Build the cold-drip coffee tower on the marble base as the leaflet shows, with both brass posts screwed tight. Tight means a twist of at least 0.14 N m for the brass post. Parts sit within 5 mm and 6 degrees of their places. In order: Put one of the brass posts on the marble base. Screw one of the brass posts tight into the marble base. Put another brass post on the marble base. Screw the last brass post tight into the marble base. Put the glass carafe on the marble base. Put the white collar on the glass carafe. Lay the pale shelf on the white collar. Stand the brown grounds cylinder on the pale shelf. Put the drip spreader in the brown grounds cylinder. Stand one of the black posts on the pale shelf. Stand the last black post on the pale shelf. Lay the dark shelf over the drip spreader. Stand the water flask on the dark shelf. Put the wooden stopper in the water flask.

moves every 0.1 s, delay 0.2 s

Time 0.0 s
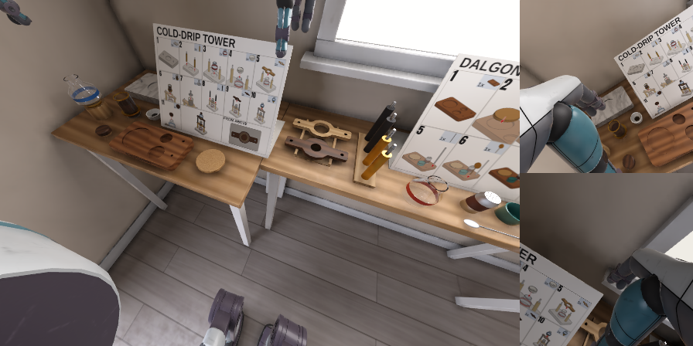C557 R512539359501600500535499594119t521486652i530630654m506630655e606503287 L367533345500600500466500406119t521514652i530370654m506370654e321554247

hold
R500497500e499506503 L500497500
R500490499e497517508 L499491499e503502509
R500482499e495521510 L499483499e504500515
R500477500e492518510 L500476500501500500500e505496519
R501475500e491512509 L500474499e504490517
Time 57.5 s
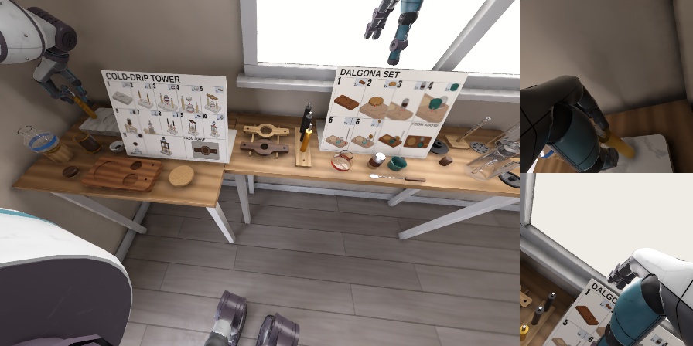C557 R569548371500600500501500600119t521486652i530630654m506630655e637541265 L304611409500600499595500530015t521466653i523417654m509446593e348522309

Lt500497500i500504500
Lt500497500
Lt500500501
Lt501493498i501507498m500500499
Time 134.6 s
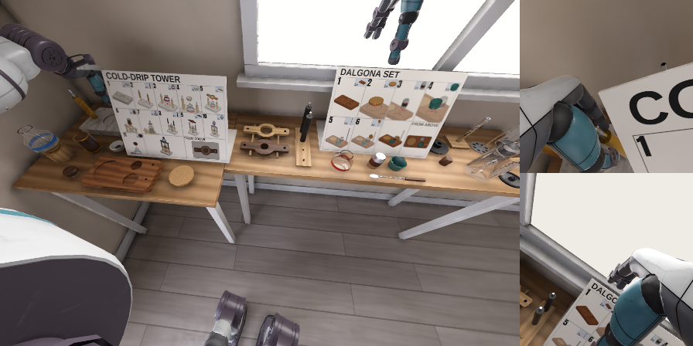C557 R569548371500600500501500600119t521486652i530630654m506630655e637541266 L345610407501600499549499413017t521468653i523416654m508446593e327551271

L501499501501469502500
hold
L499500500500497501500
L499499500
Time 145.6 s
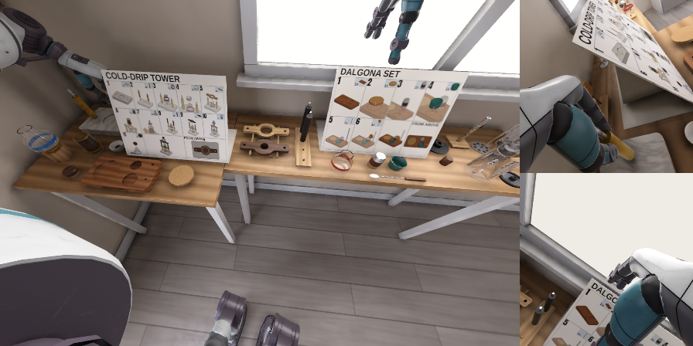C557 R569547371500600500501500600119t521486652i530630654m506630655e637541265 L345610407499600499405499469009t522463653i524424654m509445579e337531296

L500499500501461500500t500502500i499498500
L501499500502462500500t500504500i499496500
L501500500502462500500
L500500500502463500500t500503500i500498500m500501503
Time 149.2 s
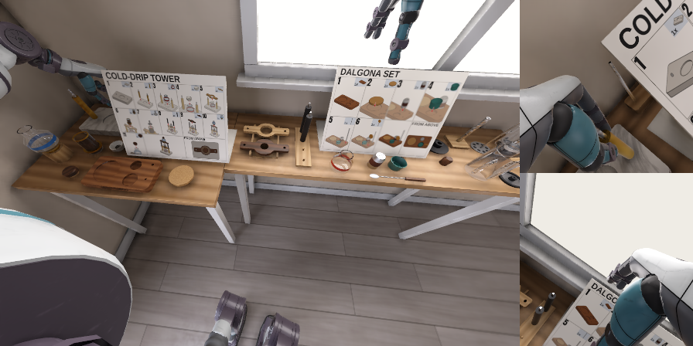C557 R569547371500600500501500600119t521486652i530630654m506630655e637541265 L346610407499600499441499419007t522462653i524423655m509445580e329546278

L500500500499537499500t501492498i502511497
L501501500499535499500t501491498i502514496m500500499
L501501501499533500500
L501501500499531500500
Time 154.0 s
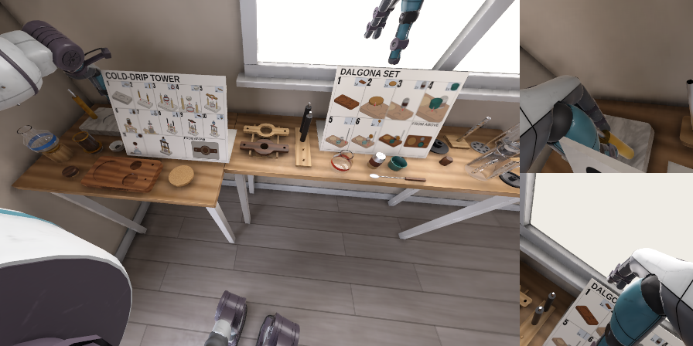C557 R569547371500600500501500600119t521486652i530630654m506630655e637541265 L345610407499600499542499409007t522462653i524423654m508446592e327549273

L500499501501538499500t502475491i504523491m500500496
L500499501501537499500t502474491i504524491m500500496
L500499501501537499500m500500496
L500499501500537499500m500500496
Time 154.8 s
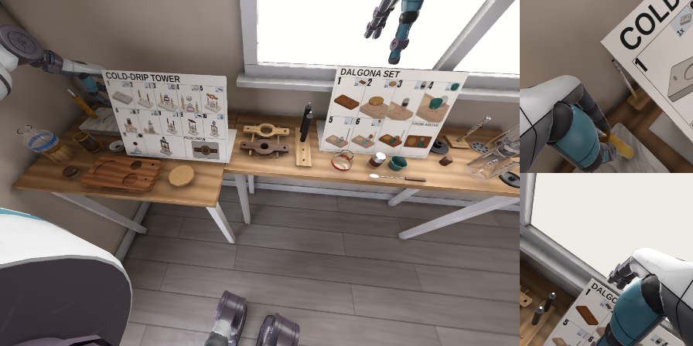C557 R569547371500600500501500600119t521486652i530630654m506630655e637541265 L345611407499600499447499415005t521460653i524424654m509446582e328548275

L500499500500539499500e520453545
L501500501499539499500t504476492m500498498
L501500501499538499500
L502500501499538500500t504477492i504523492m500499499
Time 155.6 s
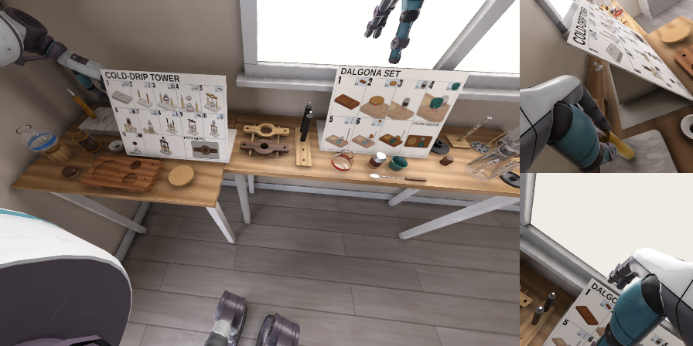C557 R569547371500600500501500600119t521486652i530630654m506630655e636541265 L345610407500600500400500495006t521460653i524424654m509444578e347526308

hold
L501500501499497500500t502487496i502512496
L501500500499491500500t500498499i500502499e490504488
L501500500500482500500t500501500i499499500e478511474
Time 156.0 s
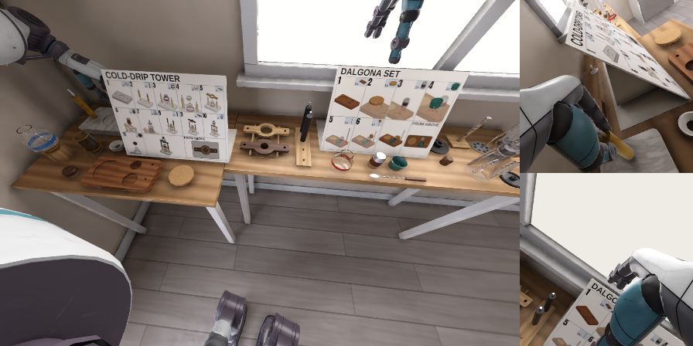C557 R569547371500600500501500600119t521486652i530630654m506630655e637541265 L345610407500600500400500494007t521461653i525424654m509444578e347526309

L499500499500468500500e465520453
L498499499500459500500t501499500i500498500
L499499499501457500500t501500500
L500499499502459500500t501503500i500497500
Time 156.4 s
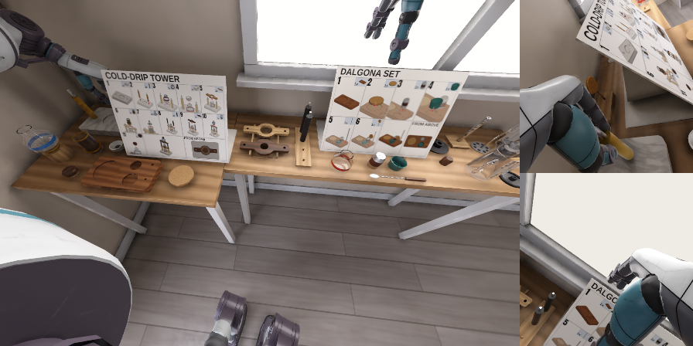C557 R569547371500600500501500600119t521486652i530630654m506630655e637541265 L345611407499600498410499456010t520463653i524421654m509444578e336532294

L500499500502461500500i499496500
L500499500501462500500
L500500500501463500500t500502500m500501504
L500500500502463500500t500502500m500502508
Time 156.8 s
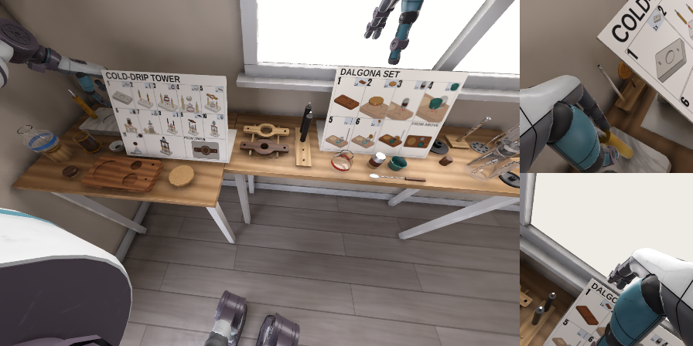C557 R569547371500600500501500600119t521486652i530630654m506630655e637541265 L345611407500600498447498415014t521466653i523418654m509444578e328546276

L500500500502464500500m500501510
L500500500501464501500i500499500m500501509
L500500500500464501500m500500506
L500499500500462501500
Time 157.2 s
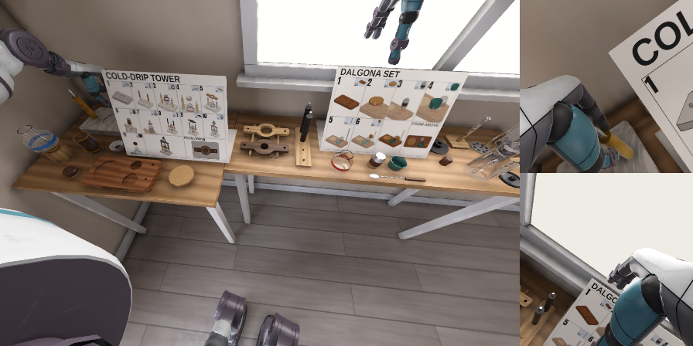C557 R569547371500600500501500600119t521486652i530630654m506630655e637541266 L345611407501600499495499400016t521467653i523417654m509446588e326551269

L500500500501461501500m500499502
L501501500500458501500m500499502
L501501500500456501500
L501500500500461502500
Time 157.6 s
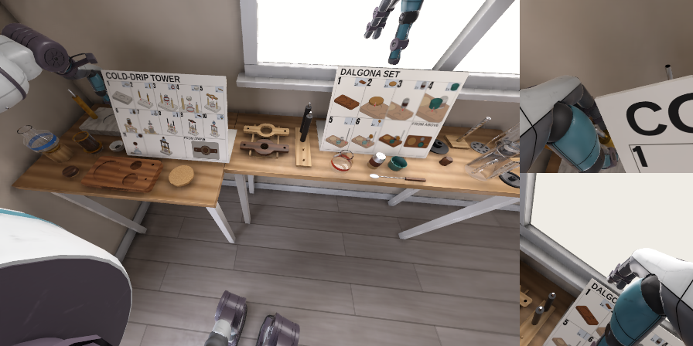C557 R569547371500600500501500600119t521486652i530630654m506630655e637541266 L345611407502600500548499412016t521467653i523416654m509446592e327549272

L500500500500477502500
hold
hold
L499500499499500501500
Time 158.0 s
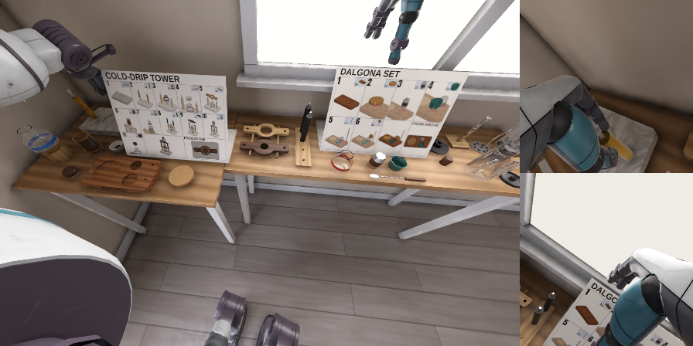C557 R569548371500600500501500600119t521486652i530630654m506630655e636541265 L345610407501600501576500435016t521467653i523416654m509445593e329543279

hold
hold
Lt500498501
Lt500496501i500504501
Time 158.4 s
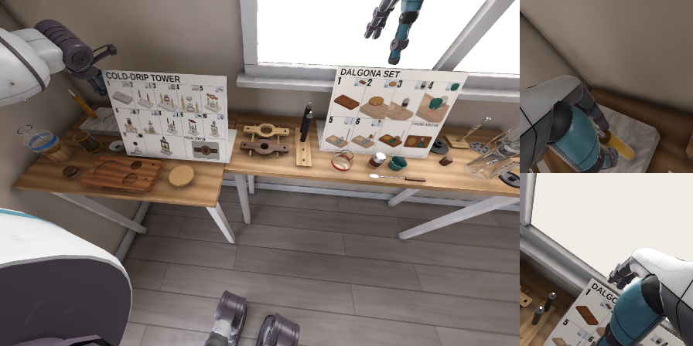C557 R569547371500600500501500600119t521486652i530630654m506630655e636541265 L345610406500600500576500435016t521467653i523416654m509445593e329542280

Lt500496500i500507500
Lt500494500i500504501
Li500504500
Lt500495499i500503499m500500499
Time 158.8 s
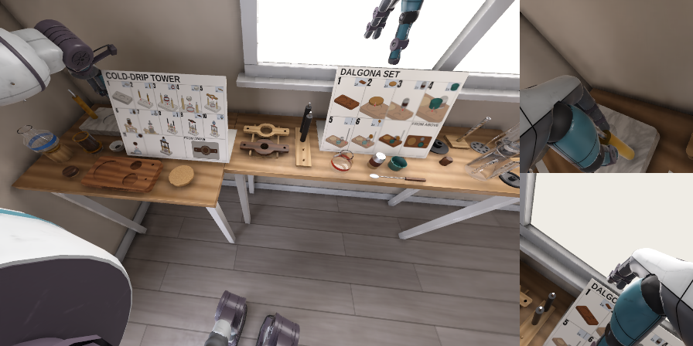C557 R569547371500600500501500600119t521486652i530630654m506630655e637541265 L345611406500600500576500435010t521464653i523421655m509445593e329542280

Lt501488496i502512496m500500496
Li501510497
Lt501486495i502512496m500500496
Lt502478493i503519494m500500496
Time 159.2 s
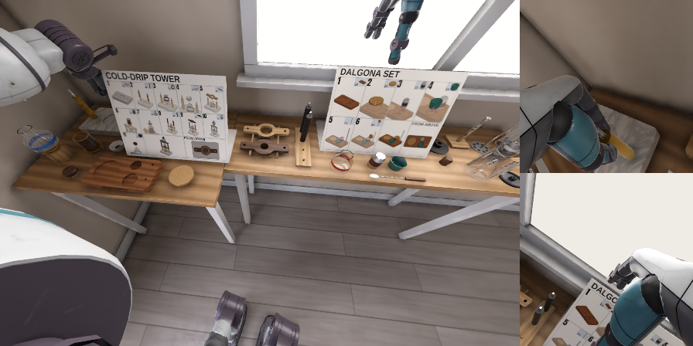C557 R569547371500600500501500600119t521486652i530630654m506630655e637541265 L345611406500600500576500435007t521462653i524424654m509445590e329542280

L500499500500502500500t503474491i504522491m500500496
L500499500500509500500i504523491m500500496
L499499501500518500500t503474491m500500496
L499499500500531499500m500500496
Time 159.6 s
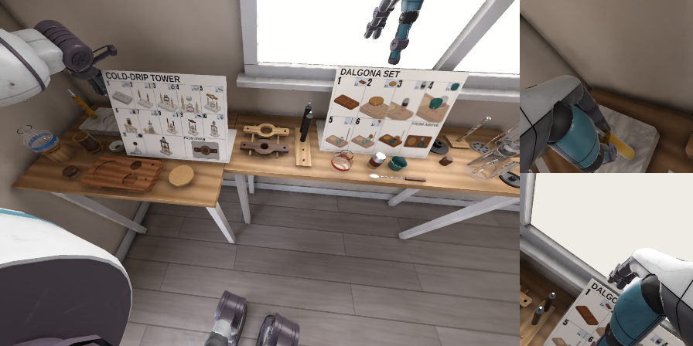C557 R569548371500600500501500600119t521486652i530630654m506630655e637541265 L345611406500600499573500431006t521461653i524425654m509445585e329543279

L499499500500540499500i504522492m500500496
L499499500501541499500
L500499500501539499500t503476492i504521492m500499497
L500499500501537499500
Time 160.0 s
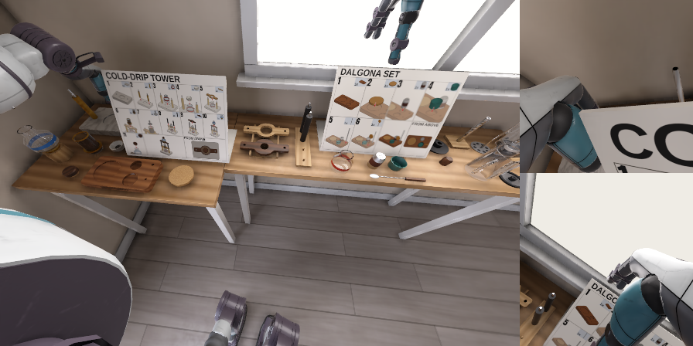C557 R569547371500600500501500600119t521486652i530630654m506630655e637541265 L345611407499600499532499405006t521461653i524424654m509445581e326552270

L500499501500537499500t503478493i503520493
L500499500500537499500
L500499500500537498500i502519493
L500499500500537498500t503479493
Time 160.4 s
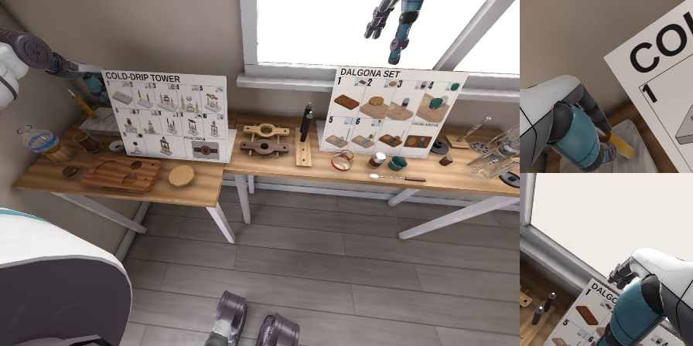C557 R569547371500600500501500600119t521486652i530630654m506630655e637541265 L345611407499600499480499402006t521461653i525424654m509444579e326553270

L501499500499537499500t503480494i502519494
L501499500499538499500i503518494
L501499500499539499500t503481494i503518494
Re500501500 L500499500500539499500t503482494i503518494e523453547
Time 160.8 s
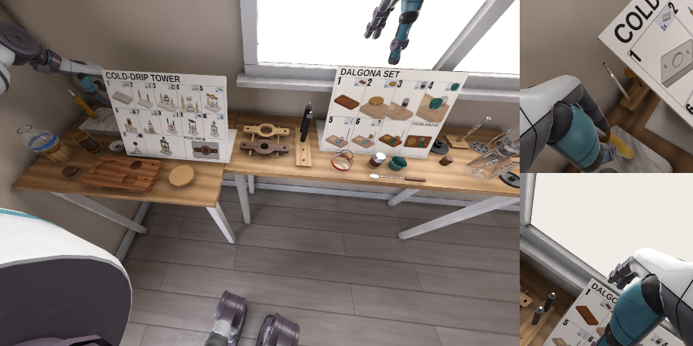C557 R569547371500600500501500600119t521486652i530630654m506630655e637541265 L345611407500600500428500430006t521460653i524423654m509444579e329544279

L501500500500538500500t503483495i502517495
L502500500499538500500
L502500501499537500500i503516495
L502501501499528500500t503484495
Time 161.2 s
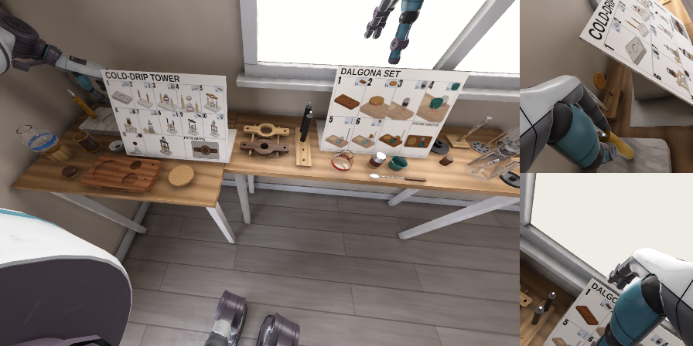C557 R569547371500600500501500600119t521486652i530630654m506630655e637541265 L345610407500600501404501471006t521460653i524423655m509444579e339528298

L502500500499514501500t502485495i502514495
Lt501485496i501513496
hold
Lt502482494i502515495
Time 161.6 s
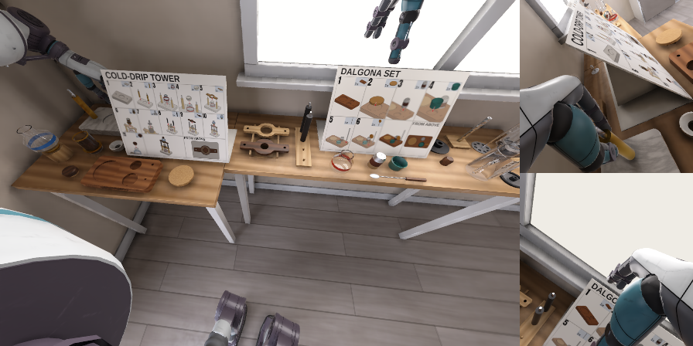C557 R569547371500600500501500600119t521486652i530630654m506630655e637541265 L345610407500600500400500496007t522462653i524424654m509444579e347526309

L501500500499495500500t501491498i501507498
L500500500499489500500t501500500i500500499e488505484
L500500499500477500500t500501500i500499500e473513466
L498500499500464501500i500499500
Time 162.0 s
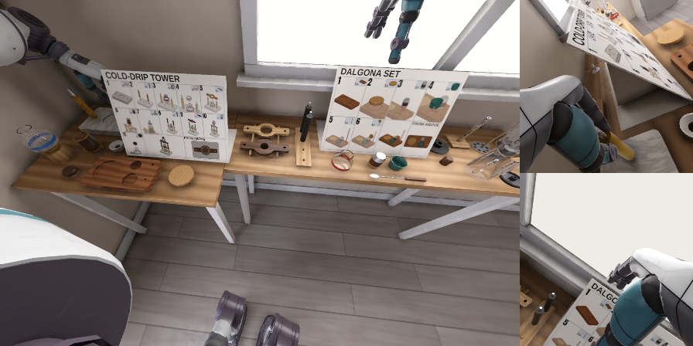C557 R569547371500600500501500600119t521486652i530630654m506630655e636541265 L345610407500600499401500489009t521463653i524424654m509444579e345527307

L498500498500457500500t501500499i500499500
L499499499501458500500t501501500i500499500
L499499500502460500500t500505500i499496500m500500501
L500499501502461500500i499495500m500501507
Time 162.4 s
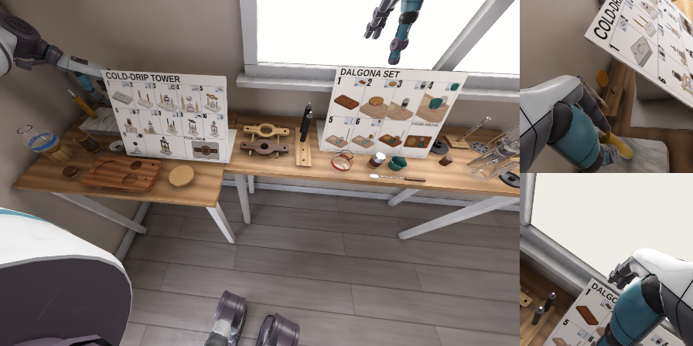C557 R569547371500600500501500600119t521486652i530630654m506630655e637541266 L345611407500600498420498440011t522464653i524421654m509444579e332536287

L500500500501461500500t500503500i499494500m500502509
L500499500502462500500i499497500m500501509e491524472
L500499500502463501500m500499505
L500499500502464501500i500501500m500499504
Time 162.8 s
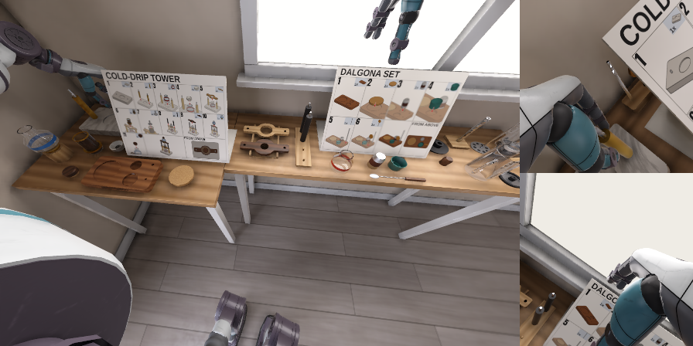C557 R569548371500600500501500600119t521486652i530630654m506630655e637541265 L345611407500600498462498408017t521468653i523415654m509446587e327549273

L500499500502464501500
L500499500501463501500m500500502e500511496
L500498501501461501500m500500502
L501498501501460501500
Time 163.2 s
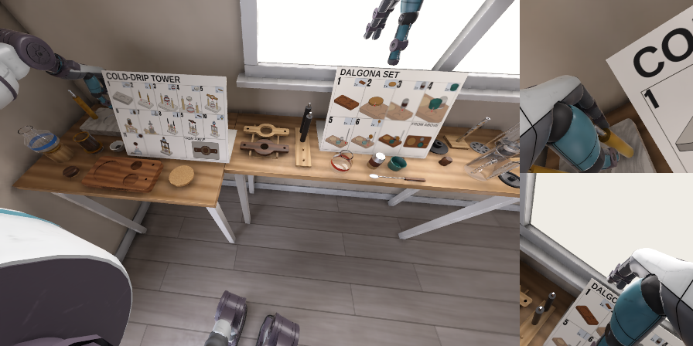C557 R569548371500600500501500600119t521486652i530630654m506630655e637541265 L345611406501600498518498402017t521468653i523416654m509445591e326552269

L501499501501458501500
L501499501501455501500
L501499501501465502500
L501498501501482502500
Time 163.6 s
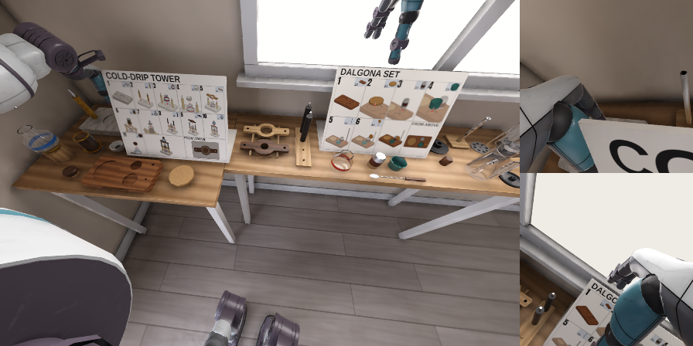C557 R569547371500600500501500600119t521486652i530630654m506630655e637541266 L345611406502600499570498429017t521468653i523416654m509445592e328547276

L500499500
hold
hold
hold
